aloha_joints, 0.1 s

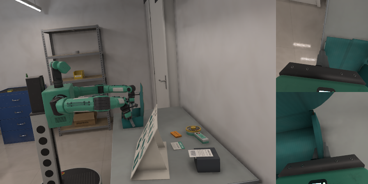R joints 99 44 -109 112 71 -72 80, 599 -201 22, 33 -5 -94, -14 -99 1, 9. L joints 81 38 -81 82 84 -92 34, 673 245 22, -2 -2 -100, -15 -99 2, 0. Torso joints 488. Base. Camera 347 -1884 647, 18 96 -21, 98 -20 -9
[1.414, 0.670, -1.421, 1.424, 1.470, -1.611, 0.591, 0.00, 1.728, 0.763, -1.904, 1.949, 1.246, -1.249, 1.398, 0.09, 0.488, 0.000, 0.000, 0.000]

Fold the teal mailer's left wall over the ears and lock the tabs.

[1.412, 0.674, -1.421, 1.428, 1.470, -1.611, 0.596, 0.00, 1.697, 0.757, -1.935, 1.957, 1.150, -1.225, 1.452, 0.07, 0.486, 0.000, 0.000, 0.000]
